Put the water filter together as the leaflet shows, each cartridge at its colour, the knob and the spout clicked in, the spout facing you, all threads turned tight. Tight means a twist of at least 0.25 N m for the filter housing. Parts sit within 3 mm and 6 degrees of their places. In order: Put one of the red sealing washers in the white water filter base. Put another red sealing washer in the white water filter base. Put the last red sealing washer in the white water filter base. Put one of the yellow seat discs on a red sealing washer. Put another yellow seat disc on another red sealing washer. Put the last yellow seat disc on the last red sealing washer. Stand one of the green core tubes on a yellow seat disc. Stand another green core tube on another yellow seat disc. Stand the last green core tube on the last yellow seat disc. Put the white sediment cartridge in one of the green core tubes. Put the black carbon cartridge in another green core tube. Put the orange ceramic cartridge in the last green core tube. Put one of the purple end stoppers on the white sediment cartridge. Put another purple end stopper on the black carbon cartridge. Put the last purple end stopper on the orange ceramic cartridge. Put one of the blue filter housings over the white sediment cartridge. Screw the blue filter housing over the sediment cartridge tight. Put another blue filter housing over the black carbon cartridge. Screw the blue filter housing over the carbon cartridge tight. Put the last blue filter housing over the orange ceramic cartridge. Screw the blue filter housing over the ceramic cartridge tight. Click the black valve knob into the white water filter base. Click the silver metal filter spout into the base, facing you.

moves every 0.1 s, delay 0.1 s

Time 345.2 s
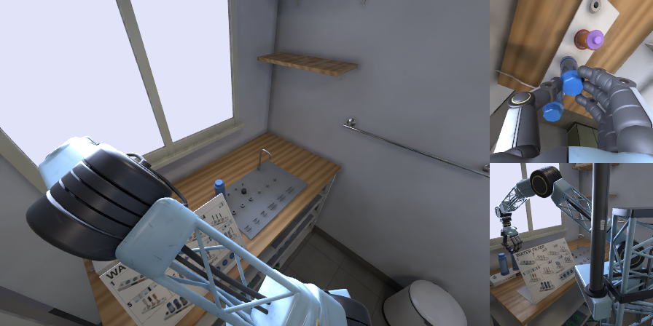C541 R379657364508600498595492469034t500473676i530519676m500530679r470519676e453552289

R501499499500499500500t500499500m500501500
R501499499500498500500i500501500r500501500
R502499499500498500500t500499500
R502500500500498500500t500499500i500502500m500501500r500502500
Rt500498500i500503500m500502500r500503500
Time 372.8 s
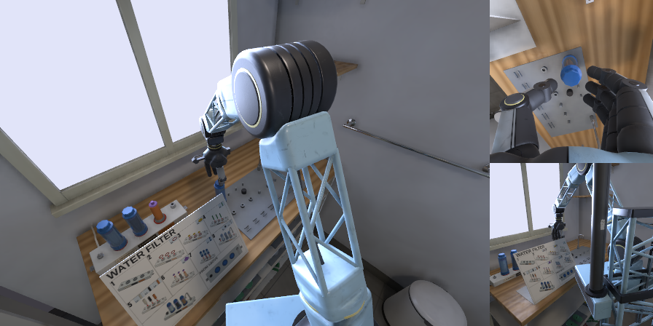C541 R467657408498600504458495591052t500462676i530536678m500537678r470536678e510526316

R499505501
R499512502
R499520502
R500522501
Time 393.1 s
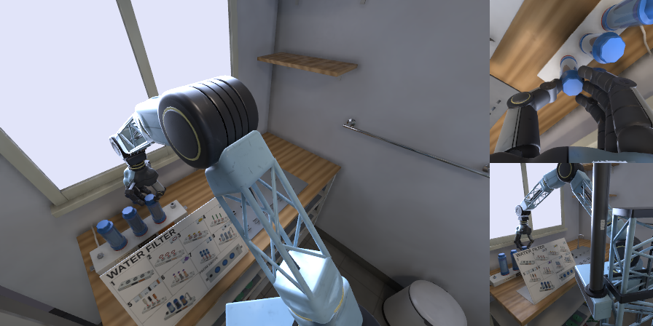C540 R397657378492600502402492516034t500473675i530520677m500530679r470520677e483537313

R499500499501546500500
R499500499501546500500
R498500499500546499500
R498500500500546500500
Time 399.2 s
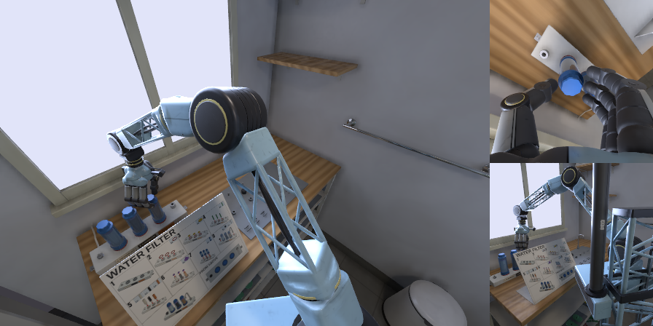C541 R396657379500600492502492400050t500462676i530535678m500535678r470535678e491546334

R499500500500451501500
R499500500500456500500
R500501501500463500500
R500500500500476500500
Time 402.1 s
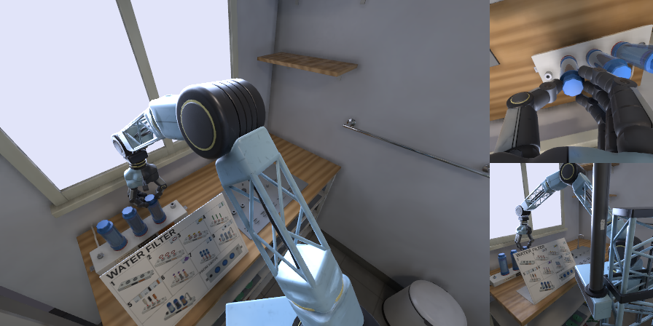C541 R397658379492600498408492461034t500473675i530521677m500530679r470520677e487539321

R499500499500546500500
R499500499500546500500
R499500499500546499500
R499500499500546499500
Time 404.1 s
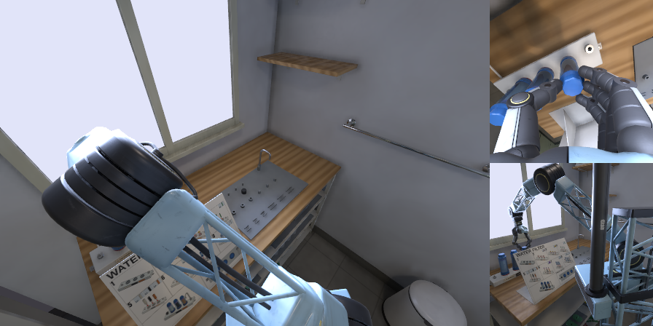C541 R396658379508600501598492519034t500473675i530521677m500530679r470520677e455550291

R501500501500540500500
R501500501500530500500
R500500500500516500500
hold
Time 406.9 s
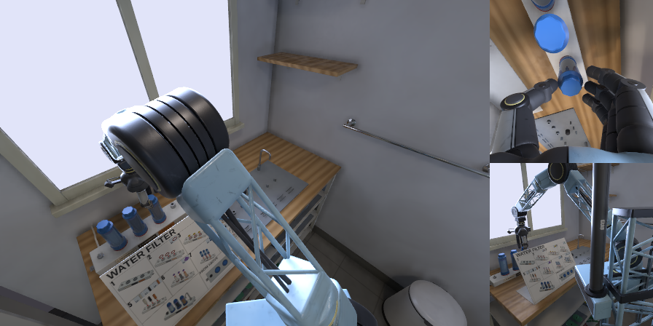C541 R396658378497600508454492589049t500462676i530535678m500535678r470535678e473538302

R501500500500465500500
R501500500500477500500
hold
R500500500500498500500
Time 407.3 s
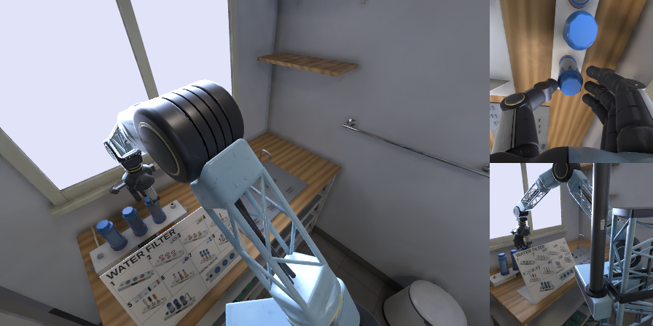C541 R396658378494600506421492561049t500462676i530535678m500535678r470535678e478537307

hold
Rr500499500
Rt500504500i500496500m500496500r500496500
R501499499500501500500t500507500i500493500m500492500r500493500
Rt500510500i500490500m500490500r500490500
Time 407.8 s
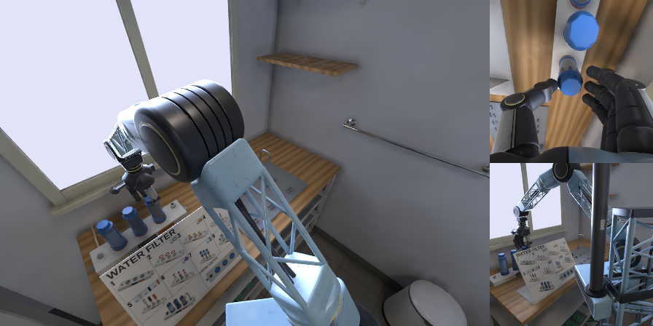C541 R396658378494600506421492561046t500464676i530533678m500534678r470533678e478537307

R502500499500502500500t500511500i500489500m500489500r500489500
Rt500502500i500499500m500499500r500499500
R502500499500502500500t500509496i500498498m500494497r500498498
R502501499500508500500t500517493i500495497m500489496r500495497
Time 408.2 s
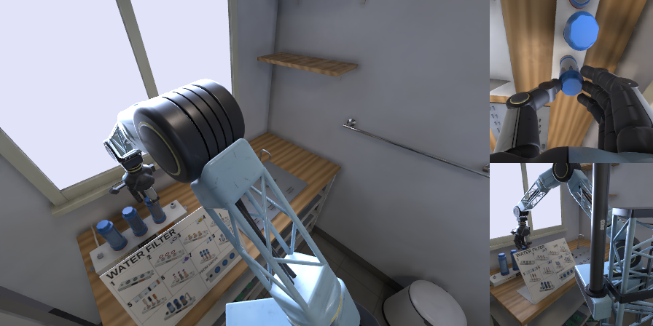C541 R397658378494600506423492563035t500470676i530524678m500529679r470524678e478537307

R501500498500517500500t500520492i500492497m500486496r500492497
R500500498500529500500t500520493i500491498m500482496r500491498
R499499499500539500500m500481495r500493499
R498499499500544500500t500519493i500495499m500479494r500495499e482506482
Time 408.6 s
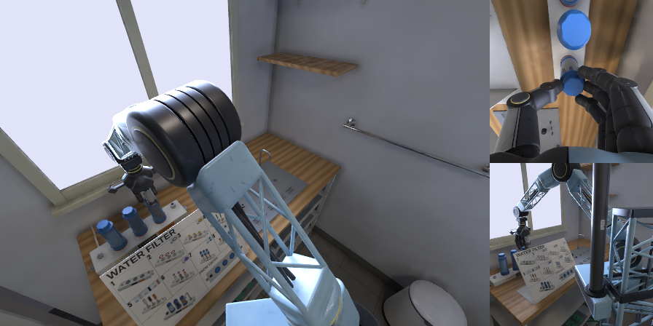C541 R397658377496600508444491583033t500475674i530517675m500531679r470517675e475537303

R498499500500545500500m500478494r500497499
R498499500500546500500t500519493i500497500r500498500
R498499501500547500500m500477494
R498500501500547500500
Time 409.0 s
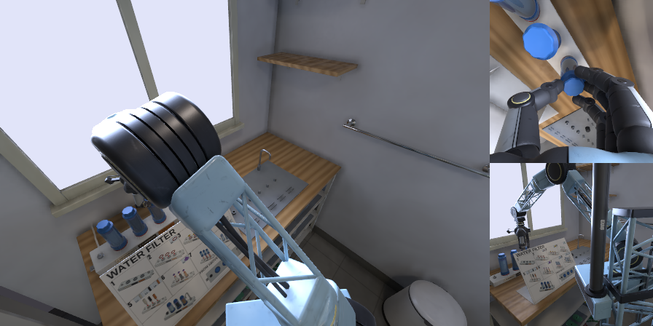C541 R396658377500600509497491600033t500475675i530513674m500531679r470513674e470539298

R498500501500541500500
R499499501500535500500t500520493i500499500m500476494r500498500
R499499501499531500500
R499500501500530500500
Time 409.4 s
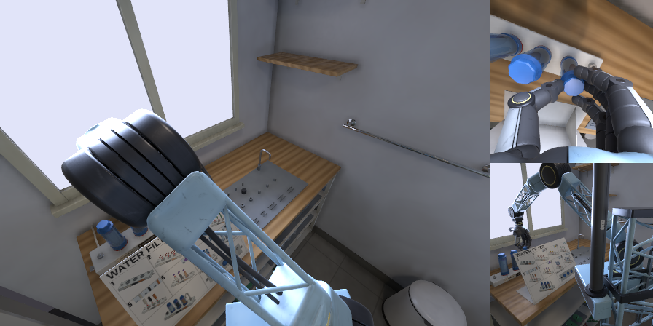C541 R396658378506600507557491582033t500476675i530512675m500532679r470512675e462544293

R499500502500530500500i500499500m500474493e488509494
R500500502500529500500
R501501500499521500500t500520493i500498500m500472492r500497499
hold
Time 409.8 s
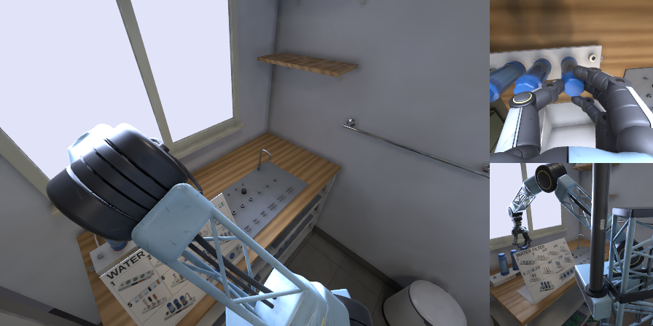C541 R395658378508600504584491553032t500477675i530511674m500532680r470512675e458548292

hold
Rt500518493i500501500m500476493r500500499
Rt500514495m500480495r500501500
Rt500506498i500501500m500491498
Rt500499500i500499500m500499500
Ri500499500m500501500
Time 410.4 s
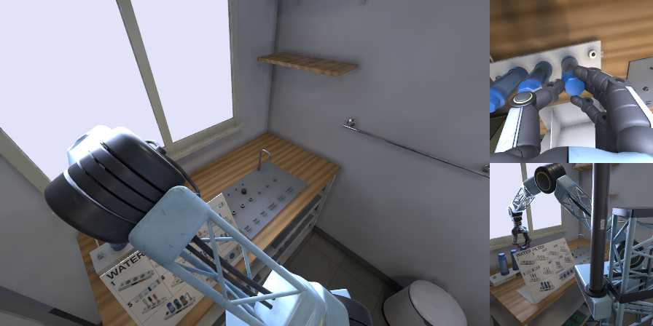C541 R395658378508600504586491550033t500477675i530511675m500534680r470510674e458548292

Rt500499500i500501500r500501500
Ri500502500m500501500r500502500
Rt500498500i500504500m500502500r500503500
Rt500494500i500509501m500505499r500509501
Rt500488500i500517502m500506498r500518503
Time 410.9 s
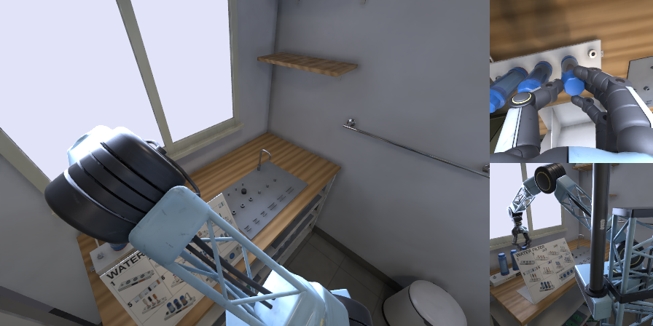C541 R395658378508600503587492549038t500474675i530513674m500536680r470512674e458548292

Rt500485500i500520503m500507498r500521503
Rt500490500i500517502m500504499r500517503
Rt500495500m500501499r500510501
R500499500t500499500i500505501m500498500r500505501
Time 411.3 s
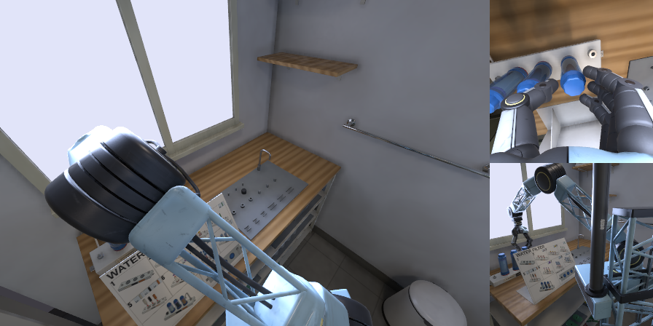C541 R395659378508600503587492549058t500461676i530533677m500542678r470533678e458548292

R500495500m500497500
R501490500m500497500
R501482500i500501500m500497500r500501500
R501476500m500497500
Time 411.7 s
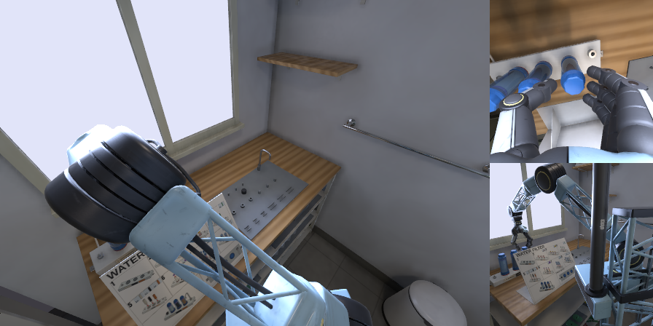C541 R395657378508600503587492549056t500461676i530536678m500540678r470536678e458547292

R500476500
R500482500
R500490500
hold
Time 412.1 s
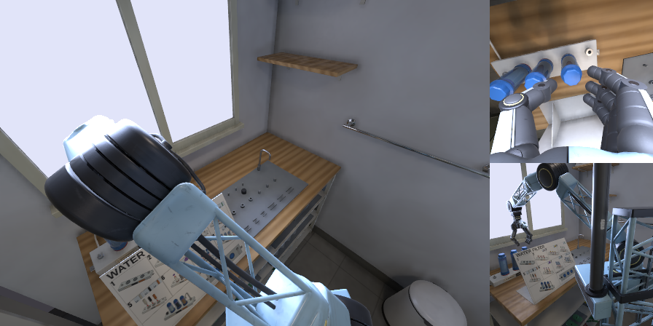C541 R395648378508600503587492549053t500461676i530536678m500537678r470536678e460545291

hold
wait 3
Rt500495503i500509502m500505502r500510502
Rt500479505i500537503m500521504r500532504
Rt500463505i500562495m500539503r500558496
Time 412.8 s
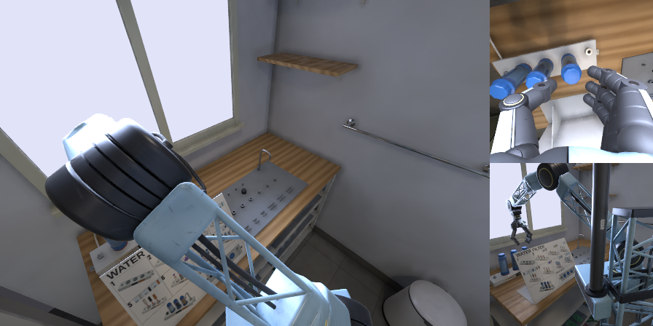C541 R395647378508600503587492549054t500460676i530538678m500538678r470538678e461545291

Rt500453498i500573480m500546498r500569483
Ri500547482m500535496r500557476
Rt500478495i500524487r500528486
Rt500489497i500513490r500512492
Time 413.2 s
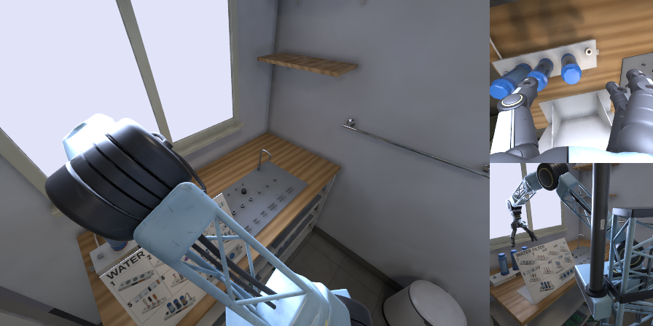C541 R395647378508600503587492549143t500418679i530611667m500584680r470608669e461545291

Ri500509492r500507495
Rt500499499m500499499r500506495
R504500502t500504500m500495500
R508500504500499500500t500508500i500502499m500492500
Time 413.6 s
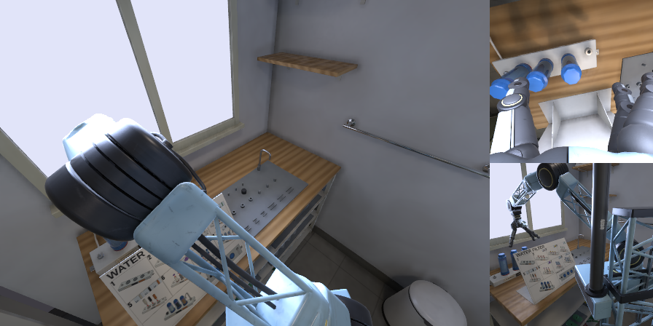C541 R395647378508600503587492549152t500408676i530623658m500589678r470624658e461545291

R514499506500498500500t500509500m500491500
R517499508500497500500t500510499m500490499
R522499510499496500500t500509499m500490499
R526500513499496500500t500507499m500489499
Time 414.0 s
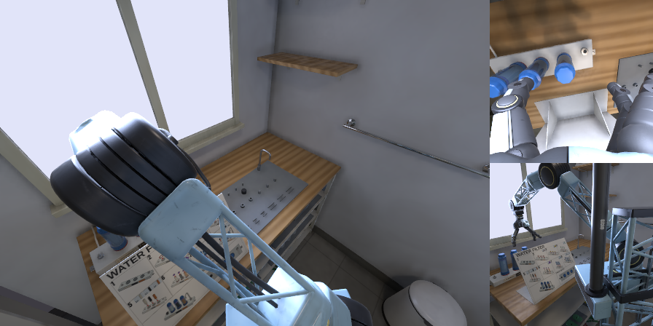C541 R400647380508600503585492551138t500418677i530625656m500579678r470621660e463543292

R532499515499495500500t500506500m500489500
R537500517499494499500t500506500m500489500e513492507
R538499518499494499500t500507500m500489501e513493508
R539500519498494499500t500508499m500489500e514493509
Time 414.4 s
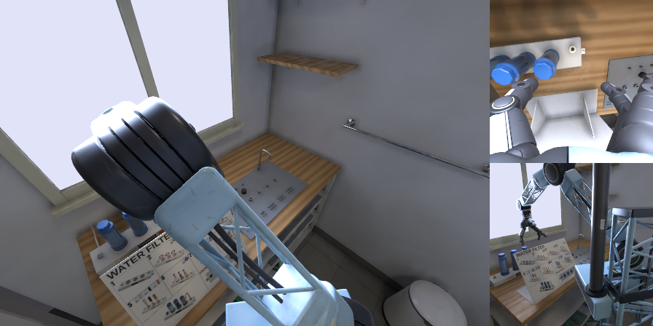C541 R414647387508600502581492559114t500427676i530625657m500564678r470621660e470538295

R539499519498494499500t500508499m500488500
R539499519499494499500t500508500m500488500
R539500518499494499500t500509500m500488500
R539500518499494499500t500509500m500488500
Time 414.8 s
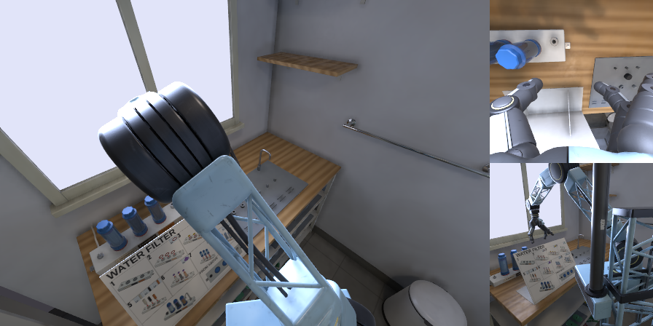C541 R428647393508600501576493565094t500434676i530625657m500552678r470621660e475536299

R539501519499494499500t500510500m500488500
R538502519499494499500t500510500m500488500
R538504518499494498500t500509500m500490500
R538504518499494498500t500510500m500495500
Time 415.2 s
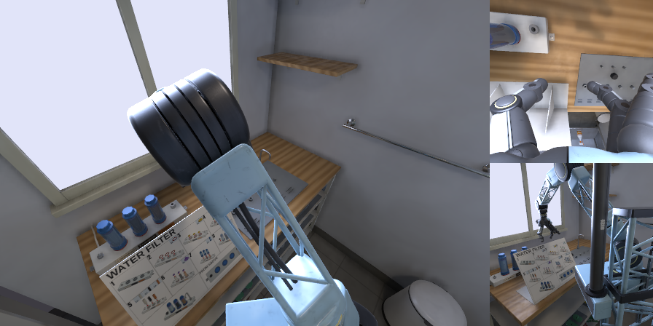C541 R446648401510600500569493572068t500446676i530625657m500537678r470621660e482533305

R538507518499494499500t500511500m500496500
R537511518499494499500t500512500
R536515517499494499500t500512500
R534517516499494499500t500501500m500497500
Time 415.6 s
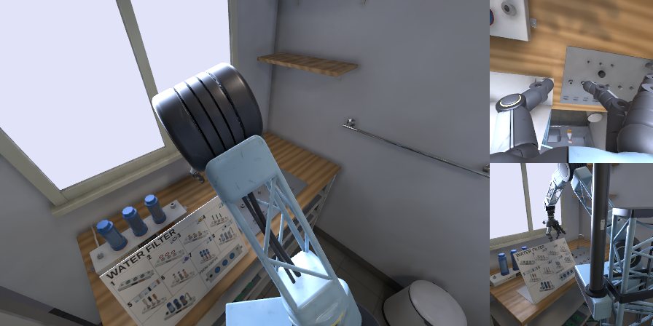C541 R461651408511599499562493578051t500457676i530625657m500532678r470621660e486534310

R533519516500495499500t500507499i500498502m500487497r500501499
R533522516500495499500t500502500i500499500m500501500r500504497e501507515
R531525514500495499500t500505500m500503500e500509516
R529527514499495499500t500504500i500502498
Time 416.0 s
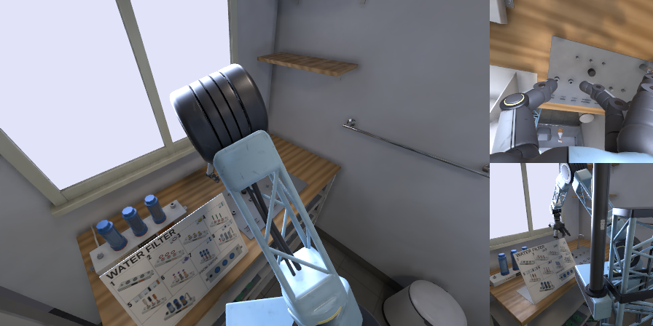C541 R475660415513599499556494583040t500463676i530622659m500526677r470622660e488536317

R528529513499496499500
R528530513500496499500
R526530512500496499500
R525530512500496499500
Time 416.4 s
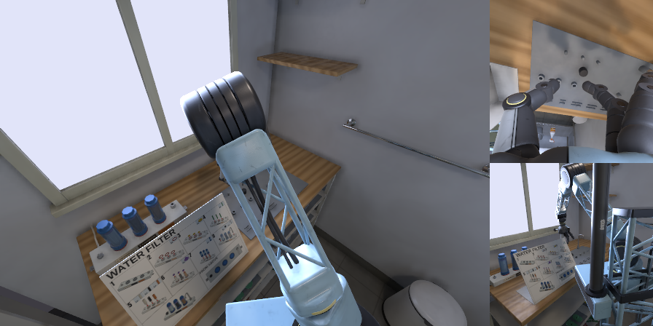C541 R486672420514599499550494586042t500466676i530623659m500531678r470625657e489541326

R521529510500497499500
R518526508500497500500
R513521506
R512518505500498500500
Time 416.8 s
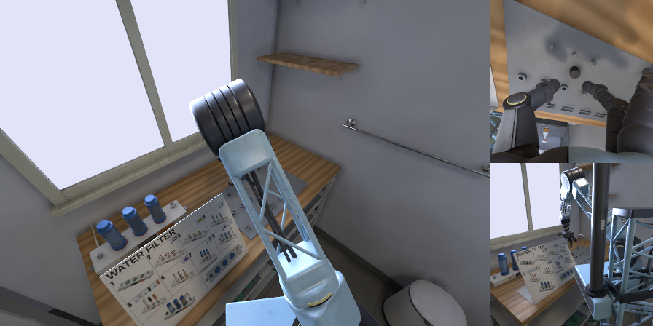C541 R494683424515599499546494588042t500466676i530623659m500531678r470625657e490546333

R507514503
R505510502
R503506501
hold
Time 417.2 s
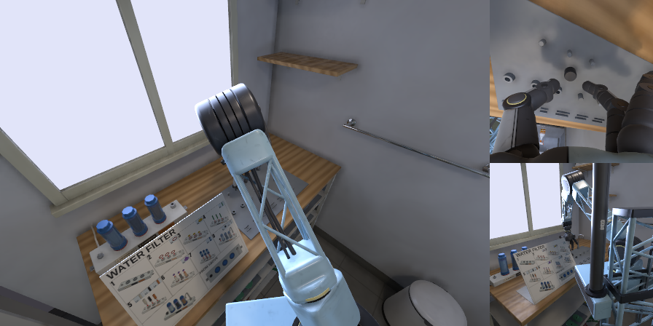C541 R497688425515599499545494589042t500466676i530623659m500531678r470625657e490548336

hold
hold
R500505499
R500512499
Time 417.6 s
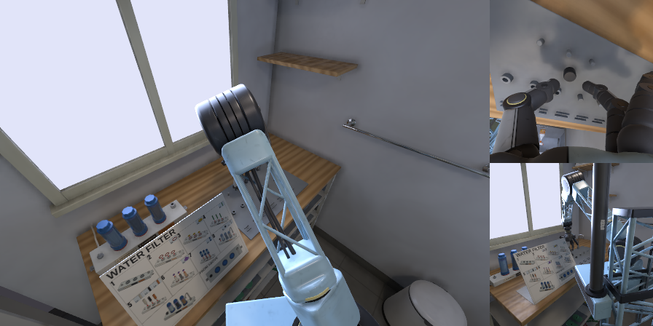C541 R497689425515599499545494589042t500466676i530623659m500531678r470625657e490548336

R500519499
R501521500
R501516499
R500510500
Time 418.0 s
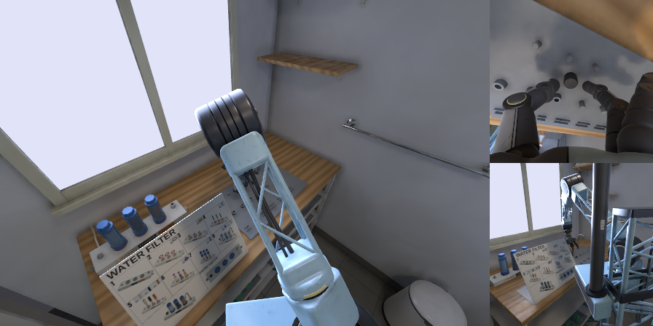C541 R498697425515599499545494589042t500466676i530623659m500531678r470625657e489552339

hold
R500501500
hold
hold
Rt500501500i500502498m500499500
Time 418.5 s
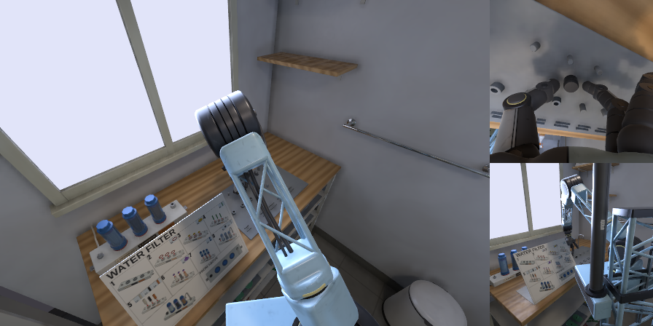C541 R497698425515599499545494589042t500466676i530623659m500531678r470625657e489552339

Rt500505500m500496500
hold
Rt500505500m500496500
Rt500505500m500496500
Rt500505500m500496500
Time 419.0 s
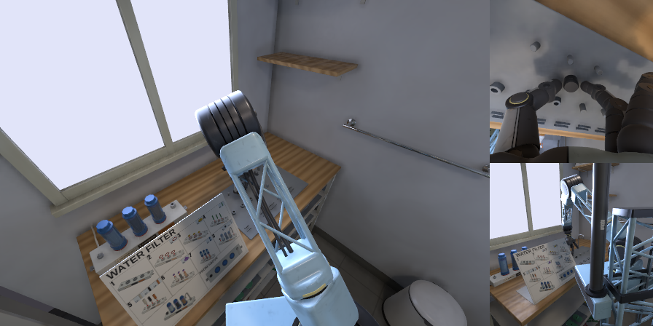C541 R497698425515599499545494589033t500471676i530622659m500527678r470625657e489552339

Rt500505500m500496500
Rt500505500m500496500
Rt500506498i500502498m500491497r500499501
Rt500520492i500499501m500468486r500494505
Rt500533483i500496504m500450470r500493506
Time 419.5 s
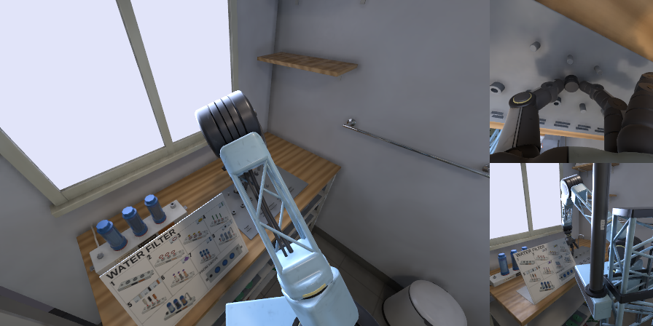C541 R497698425515599499545494589026t500475676i530622660m500524678r470625657e489552339

Rt500537480i500493506m500446465r500493506
Rt500538480i500491507m500446465r500492506
R500498500i500492506r500492506
R500494500i500493505r500492506
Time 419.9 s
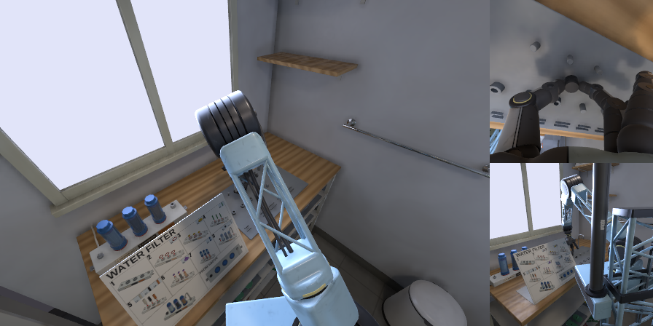C541 R497698425515599499545494589022t500477675i530615665m500522677r470617664e489552339

R500485500r500492505
R500477500i500496502r500492505
R500476500
R500481500i500497502r500493504
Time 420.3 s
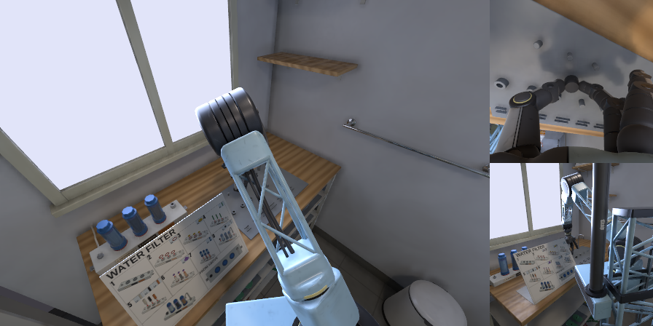C541 R497691425515599499545494589022t500477675i530607670m500522677r470606671e490548336

R500489500i500494503
hold
Ri500497502r500497501
R501500500i500496502
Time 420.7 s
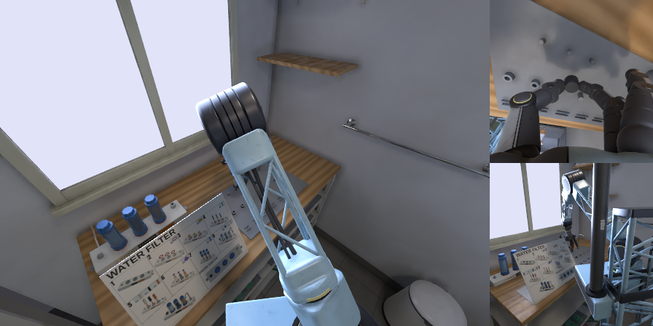C541 R497687425515599499545494589022t500477675i530601674m500522677r470600674e491547335

Rr500498501
Ri500499500r500497501
R497499497i500499500r500496501
R492497493500501500500i500498501r500497501
R483492486500503500500
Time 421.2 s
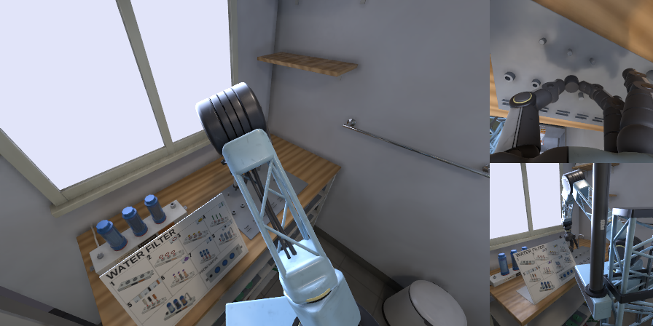C541 R497687424515599499545494589022t500477675i530599675m500522677r470595676e491547335

R473486479500504499500i500497501
R463481471500504499500
R455478465500503500500e484486465
R450477463500501500500
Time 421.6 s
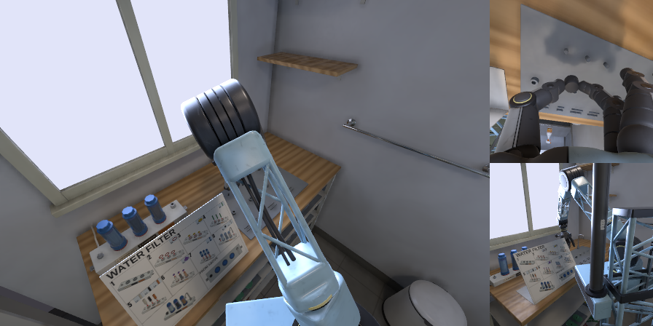C541 R482680413515599498550494586022t500477675i530595676m500522677r470595676e485542323

R448477463500497500500
R447477464500493500500
R448476465499489500500
R447475465499485500500
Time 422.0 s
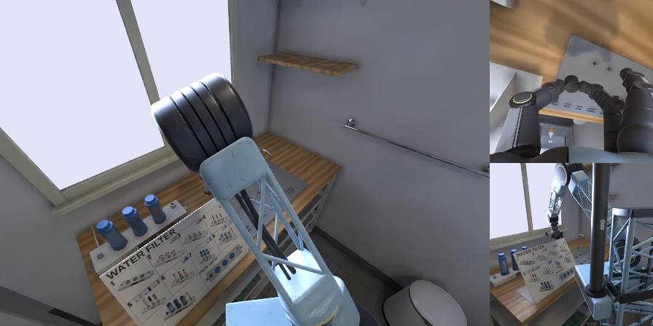C541 R461670399515599500542493590022t500477675i530595676m500522677r470595676e481536309

R448475464499481500500
R449475463500480500500
R448476463500480501500
R447479463499482501500
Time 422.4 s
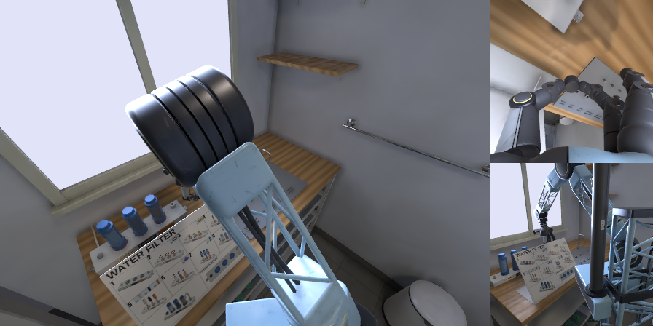C541 R439660384514599505517493598022t500477675i530595676m500522677r470595676e481531298

R447481463499484500500
R447482463499488500500e489500480
R446481462500492500500
R447482461500494500500
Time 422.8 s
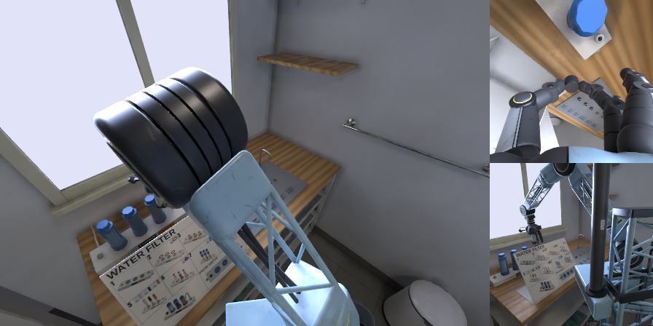C541 R420654371514599506500494600022t500477675i530595676m500522677r470595676e479531292

R448483461500496500500
R447485461499496501500
R446487461499495501500
R445490462500493500500
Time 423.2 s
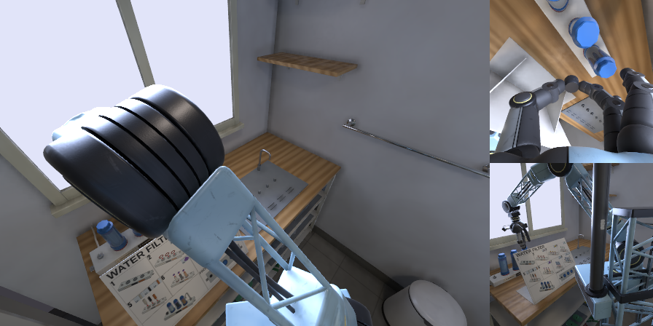C541 R395646354513599507492494599022t500477675i530595676m500522677r470595676e471534284

R444493463500490500500
R443500466500487500500
R442506471499483501500
R446514477499483501500e469529497
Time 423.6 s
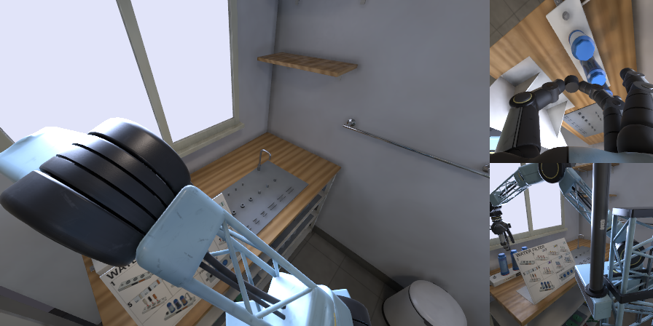C541 R375645342512599509478494597022t500477675i530595676m500522677r470595676e463540282

R451523484500484501500
R462534490500488501500
R474542497500492501500
R486546501500496501500
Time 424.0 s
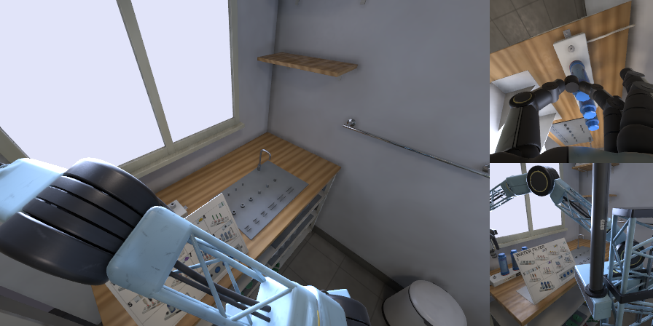C540 R356655336510599511459494591022t500477675i530595676m500522677r470595676e451553282

R495547502
R500545501
R502540501
R501532500
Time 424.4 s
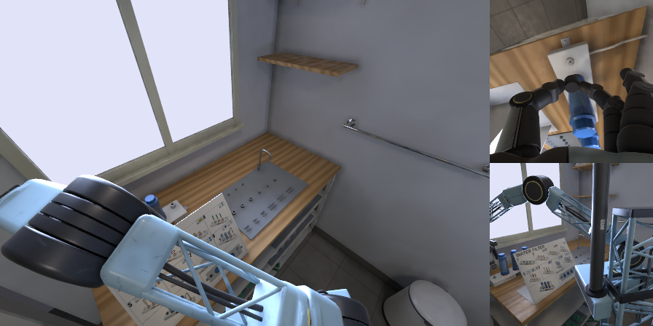C541 R353676336510599511457494590022t500477675i530595676m500522677r470595676e443563284

R501522500
R501512500
hold
hold
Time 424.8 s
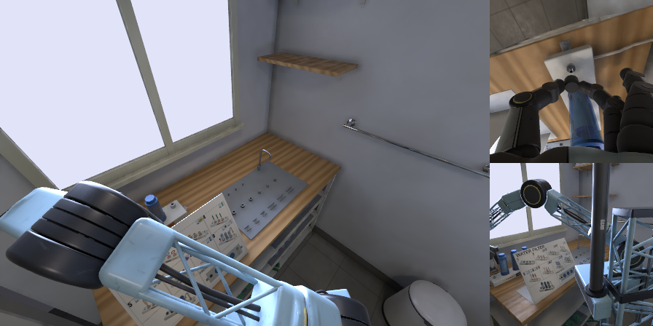C541 R353682336509599511457494590022t500477675i530595676m500522677r470595676e442565284

hold
R493501497
R488504494
R489506494
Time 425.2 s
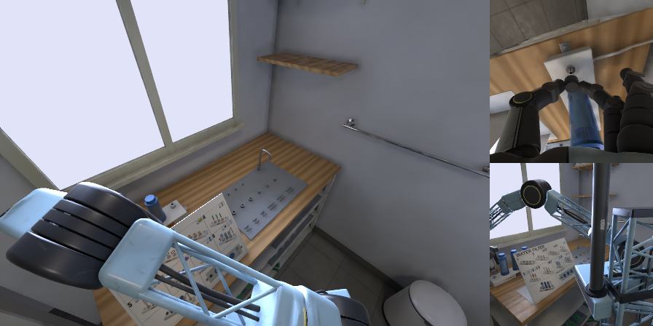C541 R351682335509599511457494590022t500477675i530595676m500522677r470595676e441565284

R495507497
R500506501
R503506502
R504506502
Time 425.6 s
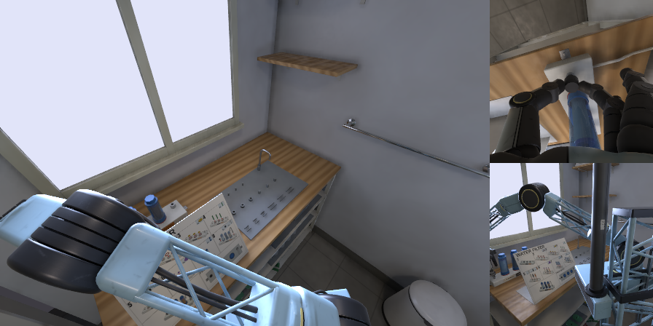C541 R350686335509599511457494590022t500477675i530595676m500522677r470595676e439569284

R503506501
R500507500
R499507500
hold
